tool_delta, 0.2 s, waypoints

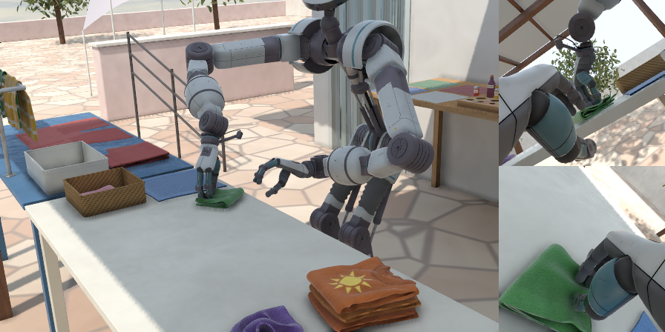R -174 714 1981, -1 100 -3, -33 -3 -94, 22, tips 21 40 152, 30 82 154, 6 82 154. L 17 736 2087, -71 56 -42, 49 83 28, 56, tips 21 -20 153, 30 -96 155, 6 -96 155. Base. Camera 747, -2 30 95, 100 5 0

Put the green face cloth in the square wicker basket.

R505485502501500517502t500498501i500501500m500498500 L500500500t500500500 B500500500
